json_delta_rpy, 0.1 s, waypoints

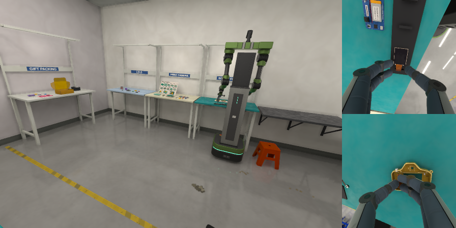R 337 -62 825, -6 21 -98, 29 -93 -22, 0, tips 0 -9 144, 12 5 145, -12 8 146. L 206 278 857, 3 17 -98, -99 -13 -5, 25, tips 0 21 145, 12 -21 147, -12 -21 147. Base. Camera -2362 140 1369, 89 34 -31, 38 -92 5

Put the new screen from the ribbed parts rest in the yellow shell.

{"right": {"position": {"x": -0.3, "y": 0.0, "z": 0.1}, "rotation": {"roll": -0.2, "pitch": -0.1, "yaw": 0.1}, "thumb": {"thumb_x": 0.0, "thumb_y": 2.3, "thumb_z": -0.9}, "index": {"index_x": 0.0, "index_y": -0.7, "index_z": -0.3}, "middle": {"middle_x": 0.0, "middle_y": -3.3, "middle_z": -1.3}}, "left": {"rotation": {"roll": -0.5, "pitch": 0.1, "yaw": -0.1}, "thumb": {"thumb_x": 0.0, "thumb_y": -0.1, "thumb_z": 0.0}, "index": {"index_x": 0.0, "index_y": -0.9, "index_z": 0.3}, "middle": {"middle_x": 0.0, "middle_y": -0.9, "middle_z": 0.3}}, "base": {"forward": 0.2, "left": -0.5, "turn_left": 0.0}}
